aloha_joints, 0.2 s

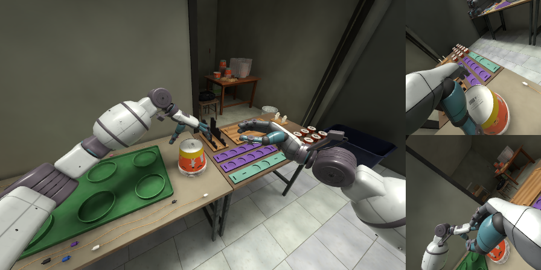R joints 38 61 -13 133 68 -20 88, 617 -144 1145, 13 99 -5, 99 -13 0, 40, tips 21 28 154, 33 88 155, 9 88 154. L joints 89 33 -50 92 84 -80 -30, 769 64 994, 0 1 -100, -22 98 1, 119, tips 22 36 139, 30 -150 139, 6 -151 140. Torso joints 439. Base. Head 0 35. Camera 224 0 1411, 82 0 -57, 0 -100 0
[1.554, 0.583, -0.880, 1.599, 1.472, -1.400, -0.524, 1.00, 0.022, 0.036, 0.139, 0.030, -0.150, 0.139, 0.006, -0.151, 0.140, 0.662, 1.070, -0.234, 2.315, 1.185, -0.355, 1.537, 0.33, 0.021, 0.028, 0.154, 0.033, 0.088, 0.155, 0.009, 0.088, 0.154, 0.439, 0.000, 0.000, 0.000, 0.002, 0.610]

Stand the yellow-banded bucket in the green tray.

[1.552, 0.584, -0.879, 1.599, 1.473, -1.399, -0.524, 1.00, 0.022, 0.036, 0.139, 0.030, -0.150, 0.140, 0.006, -0.151, 0.140, 0.691, 0.919, -0.302, 2.290, 1.031, -0.389, 1.585, 0.33, 0.021, 0.028, 0.153, 0.033, 0.088, 0.155, 0.009, 0.088, 0.155, 0.440, 0.000, 0.000, 0.000, 0.001, 0.610]
